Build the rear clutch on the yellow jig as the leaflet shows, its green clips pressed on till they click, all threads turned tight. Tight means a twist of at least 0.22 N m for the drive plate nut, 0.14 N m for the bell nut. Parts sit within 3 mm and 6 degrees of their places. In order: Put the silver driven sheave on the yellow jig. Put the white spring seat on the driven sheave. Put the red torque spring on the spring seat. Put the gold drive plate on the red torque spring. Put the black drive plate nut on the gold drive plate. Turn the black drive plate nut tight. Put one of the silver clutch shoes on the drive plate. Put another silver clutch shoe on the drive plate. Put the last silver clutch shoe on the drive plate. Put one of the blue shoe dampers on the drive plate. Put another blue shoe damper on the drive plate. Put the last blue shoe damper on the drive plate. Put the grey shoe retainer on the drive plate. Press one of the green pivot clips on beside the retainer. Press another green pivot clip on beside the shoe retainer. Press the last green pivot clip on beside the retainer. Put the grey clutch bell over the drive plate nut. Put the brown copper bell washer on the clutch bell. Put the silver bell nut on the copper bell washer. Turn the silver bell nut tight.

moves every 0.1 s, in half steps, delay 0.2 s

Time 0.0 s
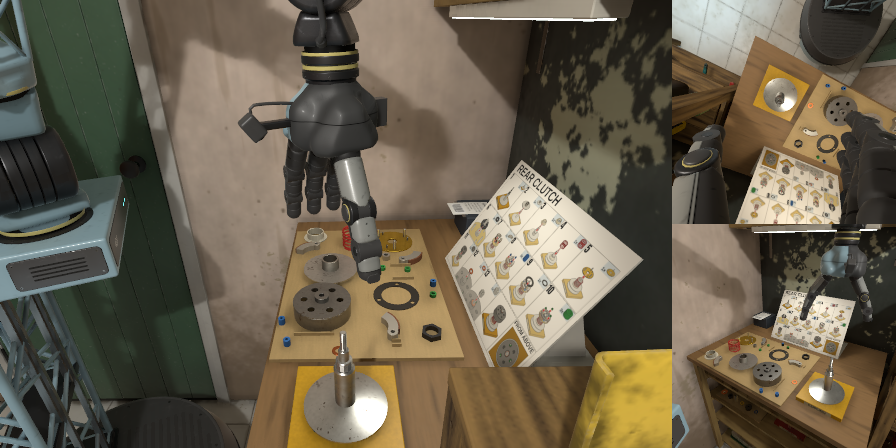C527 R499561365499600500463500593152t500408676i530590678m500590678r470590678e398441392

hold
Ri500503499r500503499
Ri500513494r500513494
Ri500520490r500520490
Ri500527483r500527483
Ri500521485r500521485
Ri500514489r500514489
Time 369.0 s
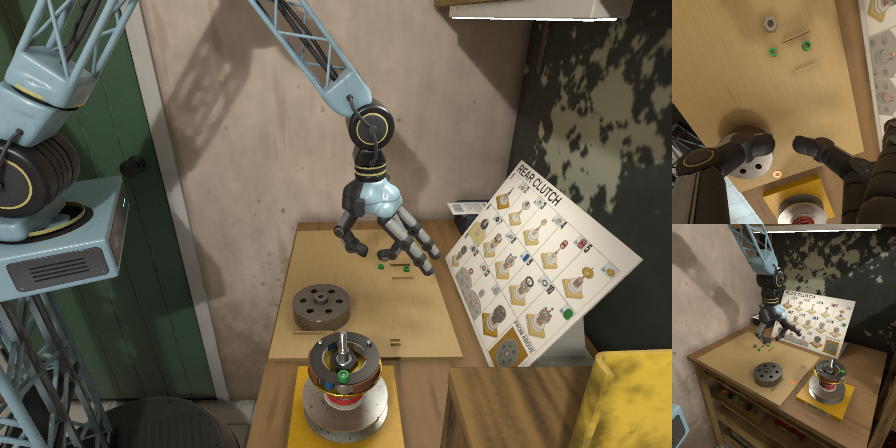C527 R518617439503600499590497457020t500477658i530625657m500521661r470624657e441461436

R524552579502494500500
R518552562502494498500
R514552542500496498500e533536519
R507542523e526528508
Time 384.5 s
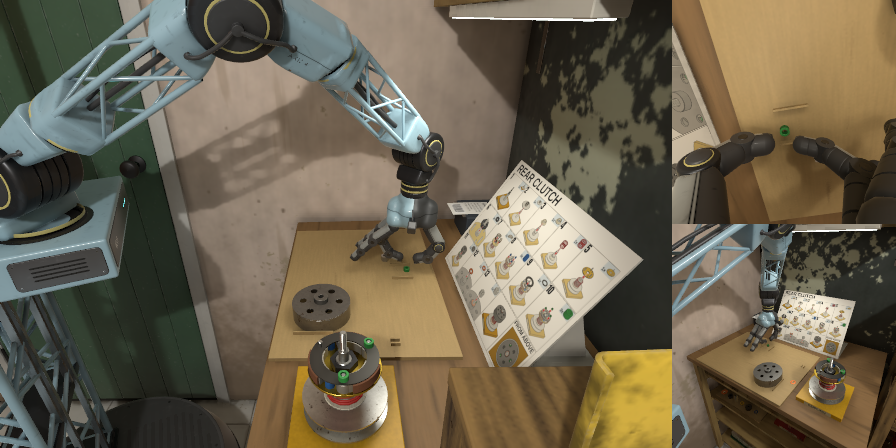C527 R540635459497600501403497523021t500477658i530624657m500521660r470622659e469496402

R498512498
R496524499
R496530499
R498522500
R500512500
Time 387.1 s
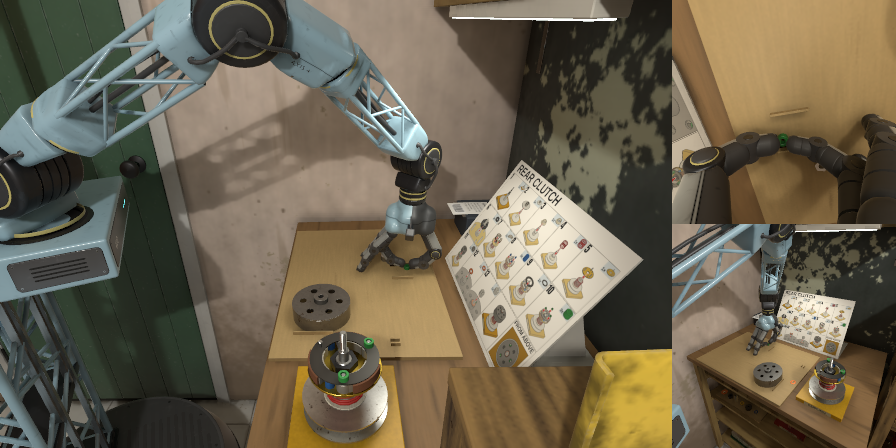C527 R539636458497600501404497528007t500483658i530604672m500513660r470608671e469496402

R465434436500544500500i500497501
R457438417500550500500
R451442411500552502500r500497502
R451448409500552502500
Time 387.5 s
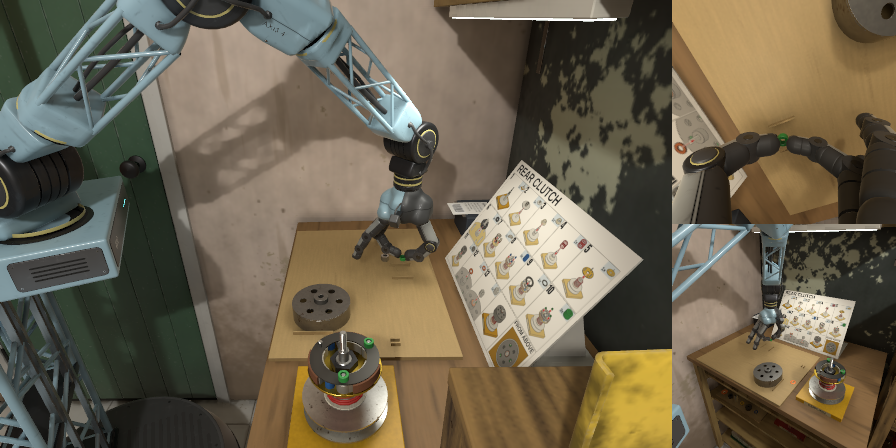C527 R533624447498600501415498553007t500483658i530600673m500513660r470611668e459481397

R450452407500550502500
R450454405500550502500
R450454405500552502500
R449458403500552502500e428450473
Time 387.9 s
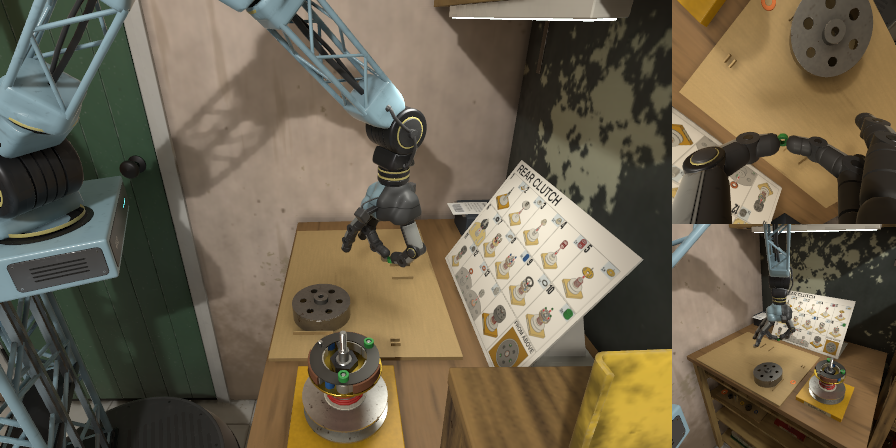C527 R523614428499600502439497579007t500483658i530600673m500513660r470608670e444468391

R449458403500550502500e429452477
R447460403500550502500e431454483
R450460405500552500500e432456491
R449464403498552500500
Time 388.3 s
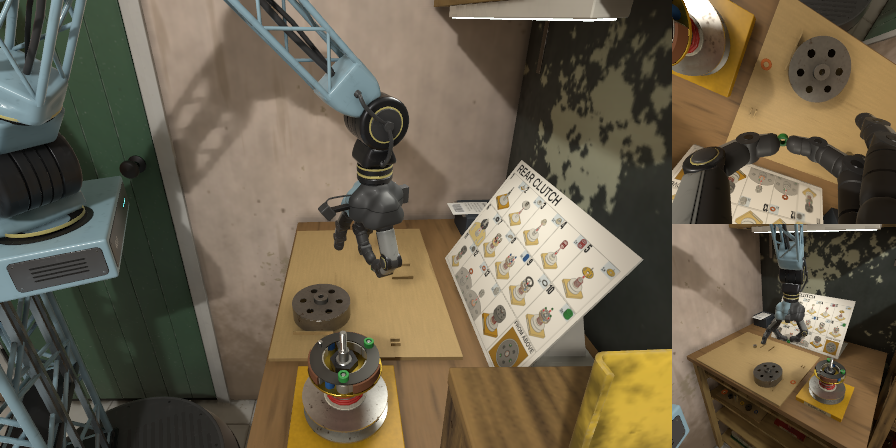C527 R513605409500600503471497596007t500483658i530600673m500513660r470607670e429458387

R448468399498550502500
R447478399500550502500
R446486397500552502500
R447498403500550502500
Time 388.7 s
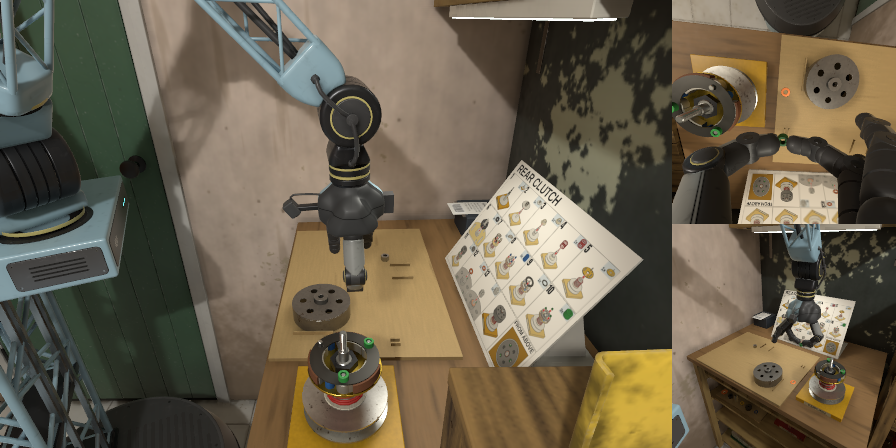C527 R502599389501600503508497600007t500483658i530600673m500513660r470607670e417450385

R454510412500544500500
R464524430498538500500
R475536452498530502500
R488536476498520500500
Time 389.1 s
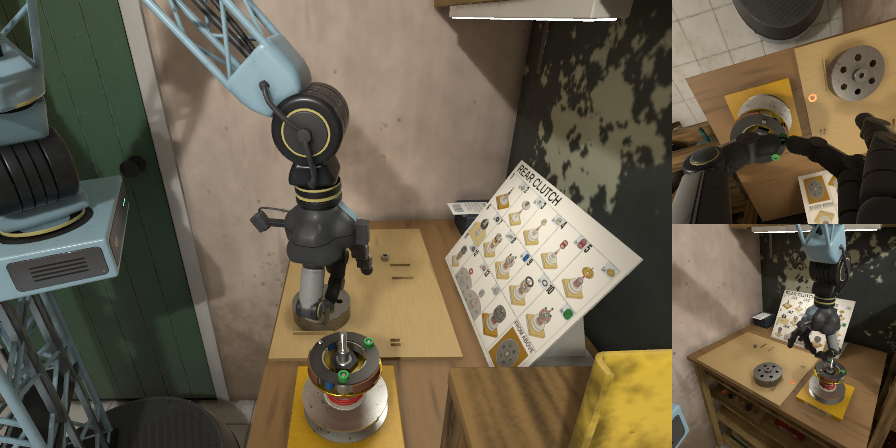C527 R493600371502600503539496592007t500483658i530600673m500513660r470607670e411448383

R496530491500512500500
R498516498
R498506500
hold
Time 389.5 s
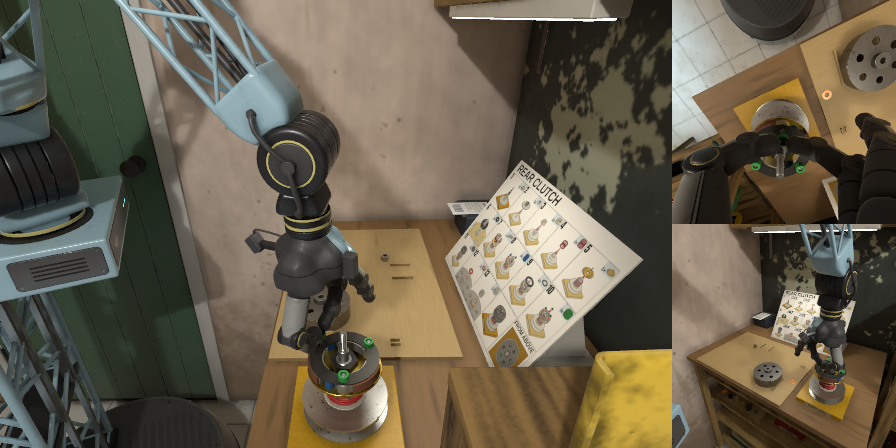C527 R491606368502600503549497587007t500483658i530600673m500513660r470607670e414451381

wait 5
R500504500
R500506500
R500510500
R500510502
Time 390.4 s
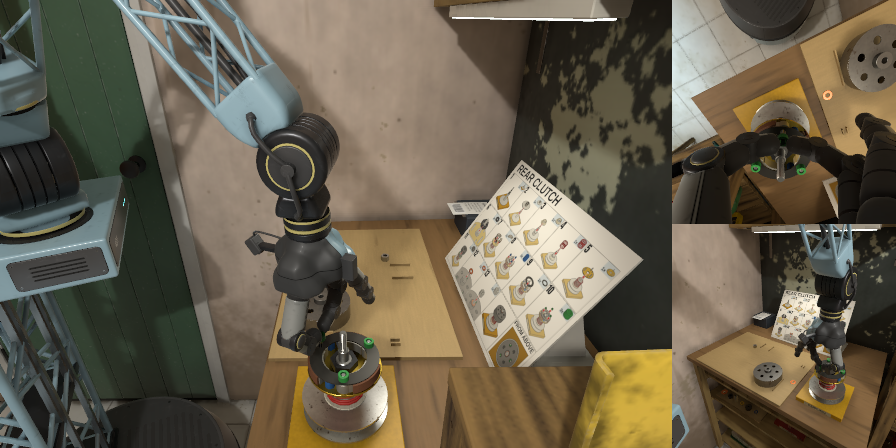C527 R491607367502600503548497588007t500483658i530600673m500513660r470607670e414451380

R500510502
R500508500t500503499m500494497r500499500
R500508500
R500508500r500498501
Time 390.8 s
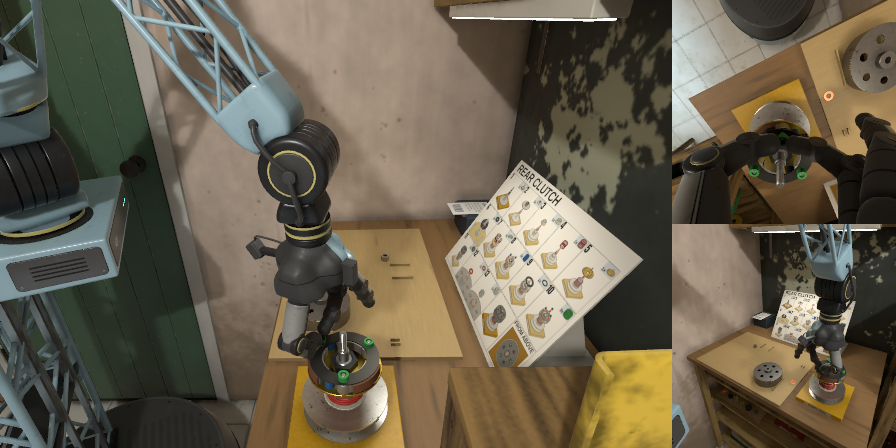C527 R491609368502600503548497588007t500483658i530600673m500513660r470607671e415452380

R500508500r500496502
R500500500
hold
Rr500497501
